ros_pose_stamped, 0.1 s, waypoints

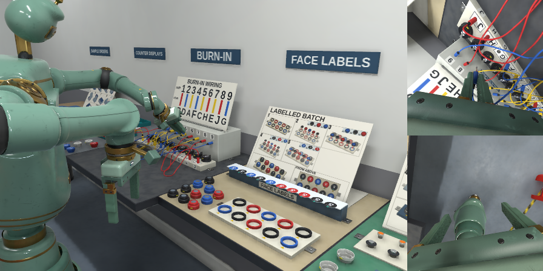R 284 -369 157, -1 0 -100, -54 -84 0, 110. L 613 236 154, 66 25 -71, -67 61 -41, 10. Base. Camera 206 -1095 528, 34 90 -28, 93 -36 -1
right_pose: {position: {x: 0.2842, y: -0.3692, z: 0.1570}, orientation: {x: -0.960, y: 0.279, z: 0.005, w: 0.001}}
right_gripper: {position: 0.1100}
left_pose: {position: {x: 0.6133, y: 0.2356, z: 0.1536}, orientation: {x: -0.436, y: 0.814, z: -0.050, w: 0.380}}
left_gripper: {position: 0.0101}
base: {forward: 0.0000, left: 0.0000, turn_left: 0.000}

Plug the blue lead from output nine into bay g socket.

right_pose: {position: {x: 0.2843, y: -0.3691, z: 0.1570}, orientation: {x: -0.960, y: 0.279, z: 0.004, w: 0.001}}
left_pose: {position: {x: 0.6163, y: 0.2582, z: 0.1416}, orientation: {x: -0.257, y: 0.886, z: 0.027, w: 0.384}}
left_gripper: {position: 0.0000}
base: {forward: -0.0002, left: 0.0005, turn_left: 0.000}
